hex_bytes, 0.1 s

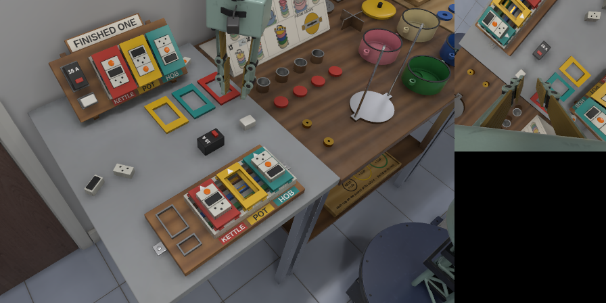R 27 623 683, -1 100 -7, -95 1 32, 38. Base. Camera 747, 1 79 61, 100 -1 0

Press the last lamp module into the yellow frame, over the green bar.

71E90881D7F480A90EC92800800800
